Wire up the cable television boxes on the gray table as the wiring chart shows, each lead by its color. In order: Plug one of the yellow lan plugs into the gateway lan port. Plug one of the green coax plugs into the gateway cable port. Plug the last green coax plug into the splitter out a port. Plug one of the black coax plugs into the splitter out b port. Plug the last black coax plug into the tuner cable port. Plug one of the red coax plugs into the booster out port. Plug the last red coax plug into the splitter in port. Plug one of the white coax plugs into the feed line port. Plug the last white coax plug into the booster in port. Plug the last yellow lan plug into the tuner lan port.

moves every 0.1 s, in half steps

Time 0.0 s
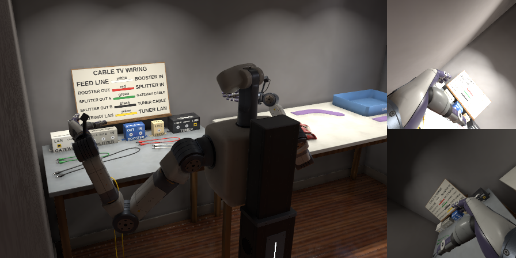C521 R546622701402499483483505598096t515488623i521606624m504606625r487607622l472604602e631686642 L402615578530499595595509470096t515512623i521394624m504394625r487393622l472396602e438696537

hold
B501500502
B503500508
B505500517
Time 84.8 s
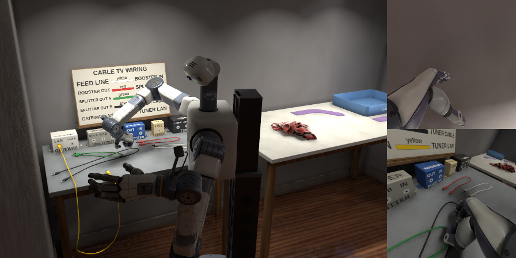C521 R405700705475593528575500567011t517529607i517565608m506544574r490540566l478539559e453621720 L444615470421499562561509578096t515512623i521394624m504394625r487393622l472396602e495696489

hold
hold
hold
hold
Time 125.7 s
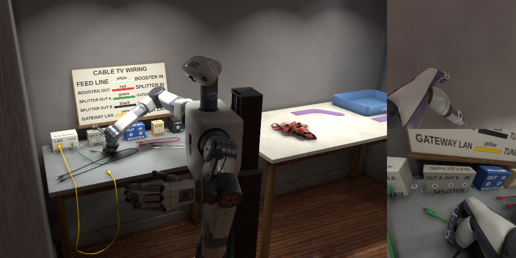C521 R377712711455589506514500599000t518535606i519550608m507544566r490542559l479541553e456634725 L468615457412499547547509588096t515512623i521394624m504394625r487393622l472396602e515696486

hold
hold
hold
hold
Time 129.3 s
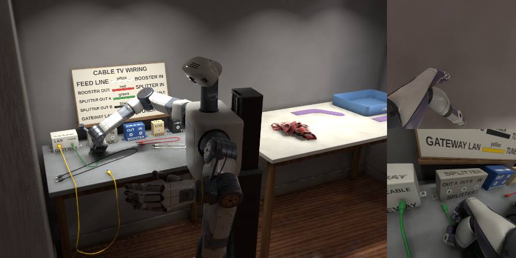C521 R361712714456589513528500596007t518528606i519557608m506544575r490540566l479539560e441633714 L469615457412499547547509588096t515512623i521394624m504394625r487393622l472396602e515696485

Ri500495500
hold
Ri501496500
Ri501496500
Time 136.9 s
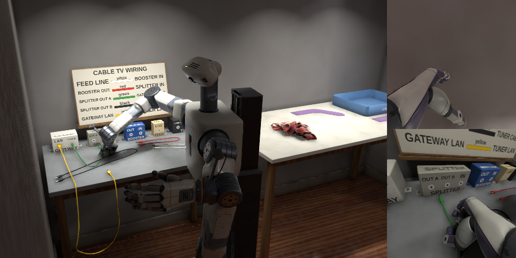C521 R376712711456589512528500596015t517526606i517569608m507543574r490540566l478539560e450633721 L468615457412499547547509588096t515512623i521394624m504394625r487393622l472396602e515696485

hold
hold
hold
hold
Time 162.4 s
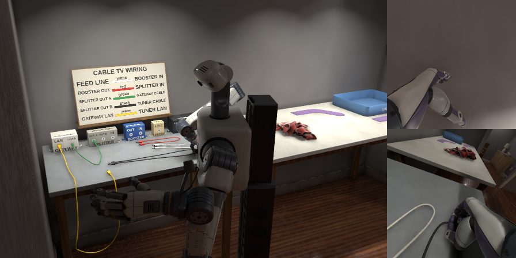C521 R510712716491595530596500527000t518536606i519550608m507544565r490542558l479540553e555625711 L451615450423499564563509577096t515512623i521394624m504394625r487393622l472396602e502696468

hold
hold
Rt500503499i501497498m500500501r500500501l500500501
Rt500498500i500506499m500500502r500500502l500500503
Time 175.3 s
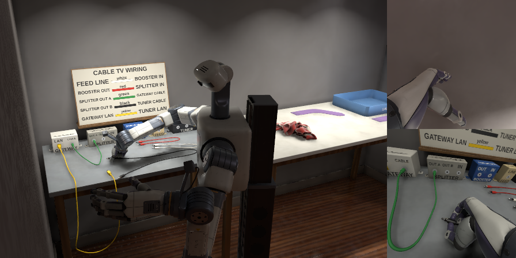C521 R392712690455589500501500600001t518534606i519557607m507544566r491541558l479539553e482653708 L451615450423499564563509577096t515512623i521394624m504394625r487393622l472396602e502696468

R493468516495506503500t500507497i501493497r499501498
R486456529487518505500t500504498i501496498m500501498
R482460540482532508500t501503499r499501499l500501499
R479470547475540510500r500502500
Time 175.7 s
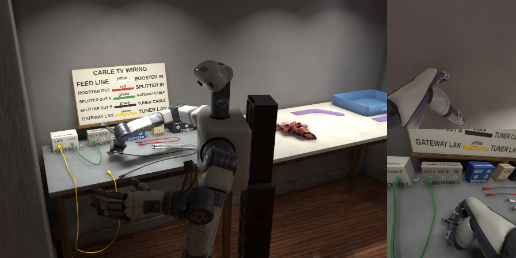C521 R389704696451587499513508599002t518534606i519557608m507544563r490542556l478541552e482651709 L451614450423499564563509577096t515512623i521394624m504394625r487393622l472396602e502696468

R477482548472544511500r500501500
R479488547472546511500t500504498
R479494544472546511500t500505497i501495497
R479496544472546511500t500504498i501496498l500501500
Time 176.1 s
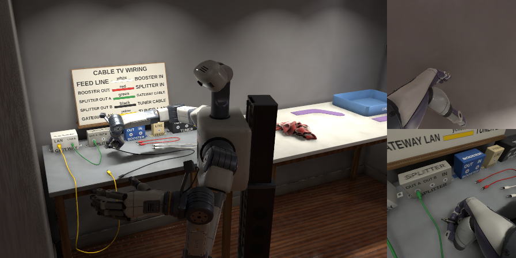C521 R384701705444583499542530586002t518534606i519557608m507545563r490543557l478541551e479651707 L451614450423499564563509577096t515512623i521394624m504394625r487393622l472396602e502696468

R478500545472546511500t501505497i501495497r500501499
R479502544472546511500t501506497i501494497
R480504541474544511500t501507497i501493496
R483504538474542511500i501492496
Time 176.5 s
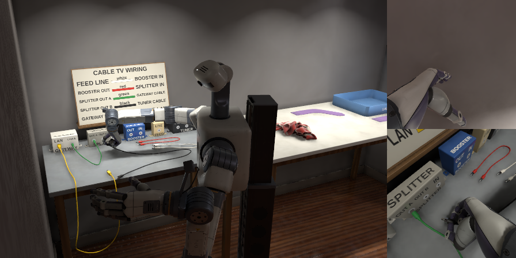C521 R380702715437578502563549560002t518534606i519557608m507545563r490543556l478542551e475652704 L451614450423499564563509577096t515512623i521394624m504394625r487393622l472396602e502696468

R484504532478536510500t501508496i501492495
R488506528482530508500
R491506521487524505500t501509496i502491496
R494506513491516505500t500506497i501494497m500501499
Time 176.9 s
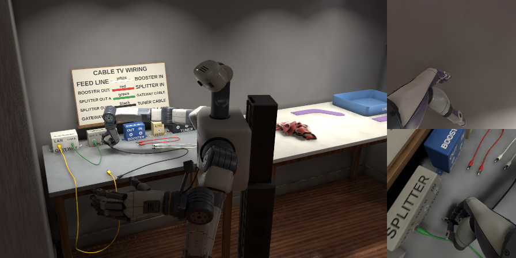C521 R377703721434575506571560536001t518534606i519556607m507545563r490543556l478542551e471653702 L451615450423499564563509577096t515512623i521394624m504394625r487393622l472396602e502696468

R495504507495510503500t500504499i501496499
Rt500504498i500496498m500501500
Rm500500501r500500501
Rm500499501
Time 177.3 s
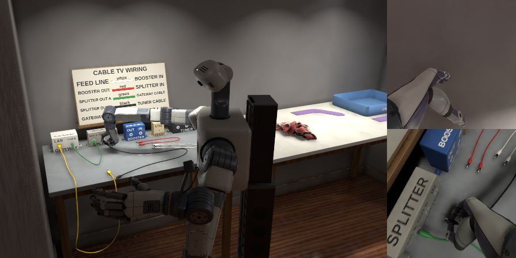C521 R376703722433574508572562532002t518534606i519557608m507546563r490543556l478542551e471653701 L451615450423499564563509577096t515512623i521394624m504394625r487393622l472396602e502696468

hold
hold
hold
R495500512500508500500
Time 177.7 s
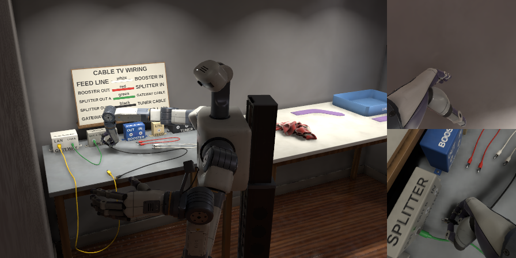C521 R376703722433574508572562532002t518534606i519557608m507545563r490543557l478542551e471653701 L451615450423499564563509577096t515512623i521394624m504394625r487393622l472396602e502696468

R490500527503516501500t501505498i501495498
R485500534503520501500r500500499
R485500534503522501500
R489500525
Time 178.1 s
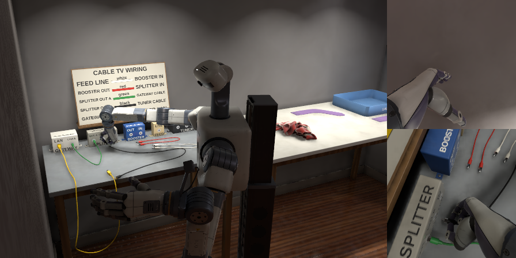C521 R374703729435574517576561523002t518534606i519557608m507545563r490543556l478542551e465652697 L451615450423499564563509577096t515512623i521394624m504394625r487393622l472396602e502696468

R494500517
R495500515502502499500
R495500512
R493498508
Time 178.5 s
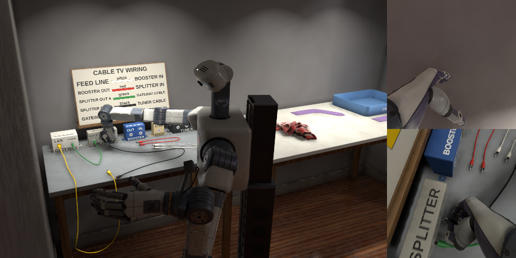C521 R373703732435574520576561521002t518534606i519557608m507545563r490543556l478542551e462651694 L451614450423499564563509577096t515512623i521394624m504394625r487393622l472396602e502696468

R496500509
R496500509
R497500511t501506497i501493496m500501499
R496500509t501508497i501492496
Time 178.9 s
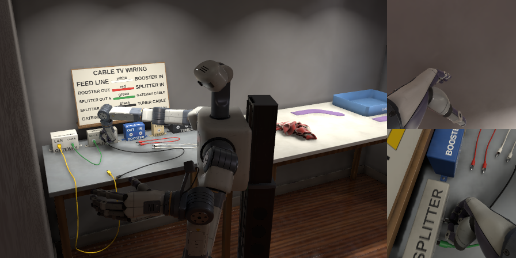C521 R372703733436574520576561521002t517534606i519557608m507545563r490543556l478542551e461650693 L451615450423499564563509577096t515512623i521394624m504394625r487393622l472396602e502696468

Rt501509496i501491495
hold
Rt502510495i502490494
Rt503511495i502489494
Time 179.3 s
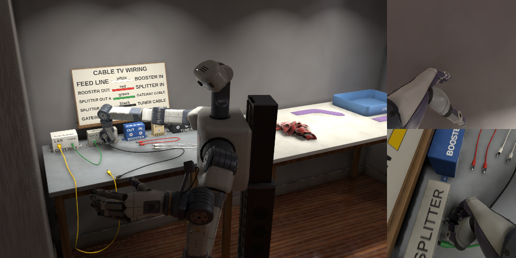C521 R372703733436574520576561521001t516535606i518557608m507546563r490543556l478542551e460650693 L451615450423499564563509577096t515512623i521394624m504394625r487393622l472396602e502696468

R497502506t503516492i503485491m500499501
R497502511t504519489i504482488
R496502514
R496502516t504519489i504481488
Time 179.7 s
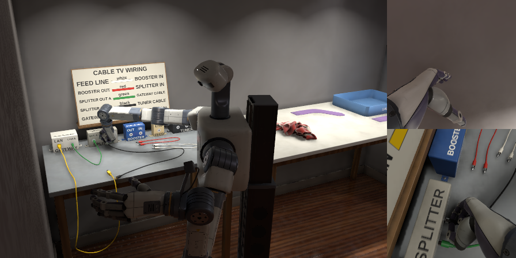C521 R371703734435574519576561521000t516535606i519557608m507545563r490543556l478542551e459650692 L451615450423498564563509577096t515512623i521394624m504394625r487393622l472396602e502696468

R497502518m500501499
R498502520
R497502518
R498500517
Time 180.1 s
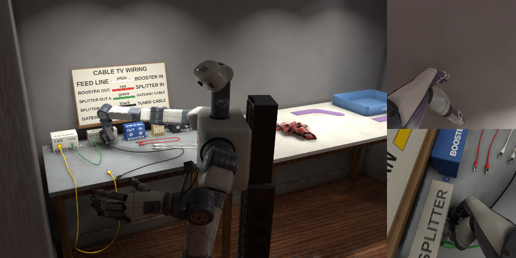C521 R371703735436574519576561521001t515536606i518557608m507546563r490543556l478542551e458649690 L451615450423498564563509577096t515512623i521394624m504394625r487393622l472396602e502696468

R498500517
R498500517
hold
hold
R502500503
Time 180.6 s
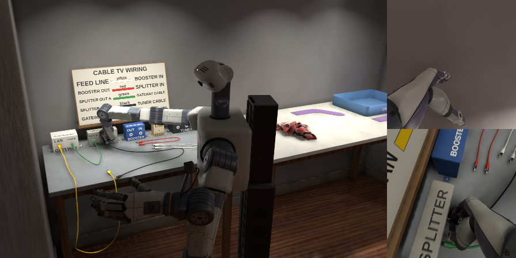C521 R371703735436574520576561521000t514536605i518557608m507546562r490543556l478542551e458649690 L451615449423498564563509577096t515512623i521394624m504394625r487393622l472396602e502696468

R503500494
R504500491
R504500491
Rt504520488i504481487
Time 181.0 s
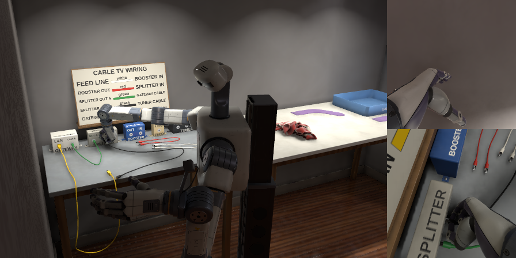C521 R371703735435574520576561522001t516535607i519556608m507546562r490543556l478542551e460650692 L451614450423499564563509577096t515512623i521394624m504394625r487393622l472396602e502696468

hold
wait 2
Rt503519488i503483488m500499501
Rt502509494i501493494m500499505r500500503l500499501
Rt501498499i499505499m500499507r500496506l501498504
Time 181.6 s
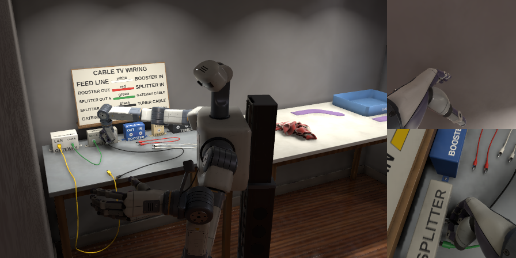C521 R371703734435574520576561521001t517534606i519556608m507544565r490543557l478542552e460650692 L451614450423499564563509577096t515512623i521394624m504394625r487393622l472396602e502696468

Rt501493501i498510499m500498509r500498505l501498505
Rt501492502i499511500m500500503
Rt500494501m500500502r500500502
Rt500498499i500502500m500500503r500500502l500500502
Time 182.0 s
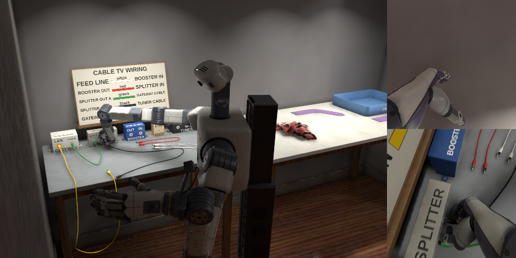C521 R372703734436574520576561521014t518527607i517567607m507544571r490541562l479540556e460650692 L451615450423499564563509577096t515512623i521394624m504394625r487393622l472396602e502696468

R500500500t500501499r500500502
Rr500500502l500500502
Rr500500502
R505494497r500500502l500500501
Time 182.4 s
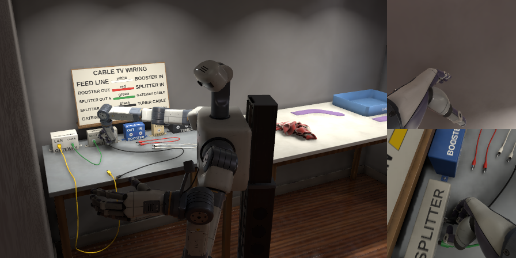C521 R372703733436574520576561521012t518528607i518567607m507543574r490541565l478540558e460650693 L451615450423499564563509577096t515512623i521394624m504394625r487393622l472396602e502696468

R515482494
R527466487l500499501
R538450478
R540444470
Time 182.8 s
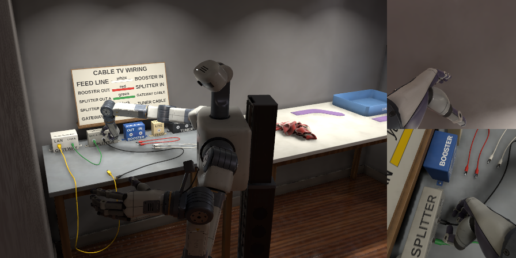C521 R378695730435574520576561522012t518528607i518567607m507543574r490541566l478539559e467649699 L451614450423499564563509577096t515512623i521394624m504394625r487393622l472396602e502696468

R535446464l501500500
R523460468
R515472478
R509484488
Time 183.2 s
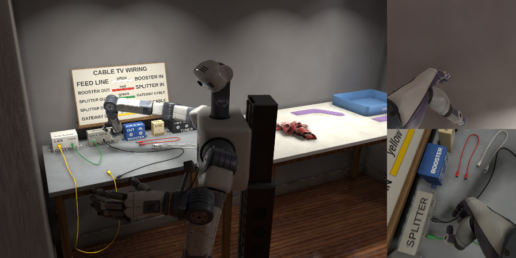C521 R382687724435574520576561522012t518528607i518567607m507543574r490541566l479539559e473647704 L451615450423499564563509577096t515512623i521394624m504394625r487393622l472396602e502696468

hold
hold
hold
R499500498
B500500499
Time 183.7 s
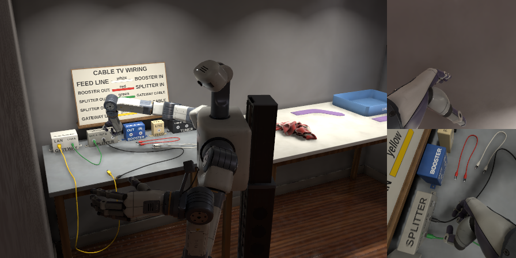C521 R383687724435574520576561521012t518528607i518567607m507543574r490541566l479539559e474647704 L451615450423499564563509577096t515512623i521394624m504394625r487393622l472396602e502696468

B500500489
B500500472
B500500455
B500500447
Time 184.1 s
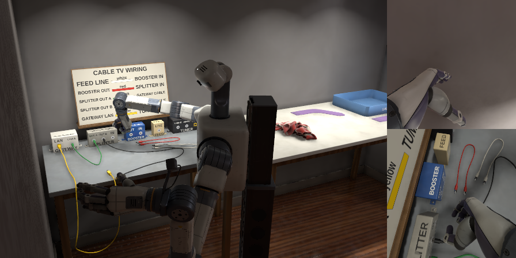C521 R398686738438574526578561514012t518528607i518567607m507543574r490541566l479539559e484647709 L439615459429499571570509570096t515512623i521394624m504394625r487393622l472396602e494696471

B500500448
B500500458
B500500476
hold
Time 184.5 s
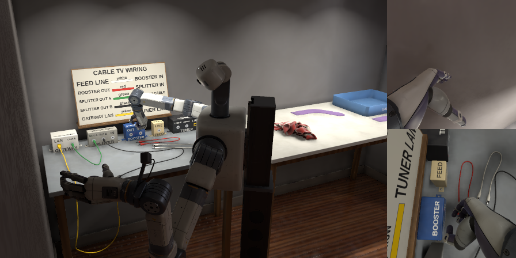C521 R415687752441574532579561506012t518528607i518567607m507543574r490541566l479539559e501647715 L427614471437499578577510563096t515512623i521394624m504394625r487393622l472396602e480696478

hold
hold
hold
hold
hold
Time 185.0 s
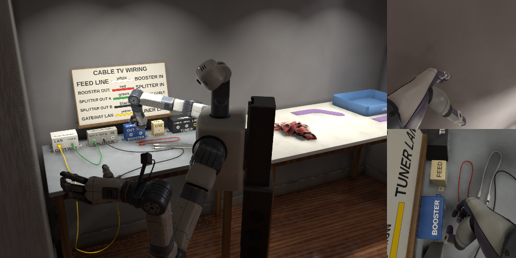C521 R415687752441574532579561506012t518528607i518567607m507543574r490541566l479539559e500647715 L427614470437499578577509563096t515512623i521394624m504394625r487393622l472396602e481696477

hold
R500502484
R499504466500498500500i500499501
R500506444506484499500
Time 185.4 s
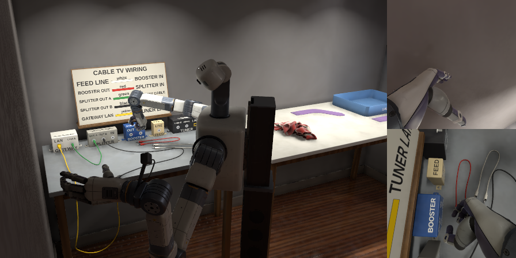C521 R415687747440574532579561507012t518528607i518566608m507543574r490541566l479539559e501648715 L427615470437499578577509563096t515512623i521394624m504394625r487393622l472396602e481696477

R500510428512470497500i500499500
R501512414517458497500
R502512407517450497500
R499510406519446496500
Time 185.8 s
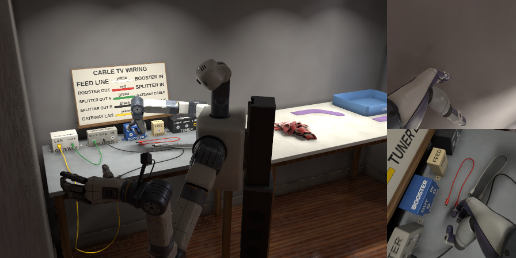C521 R415689729433572520573557539011t518528607i518565608m507543574r490541566l479539559e507649717 L427615470437499578577509563096t515512623i521394624m504394625r487393622l472396602e481696477

R499512406519446496500
R498512409519446496500
R499512410519446496500
R501510414519446496500
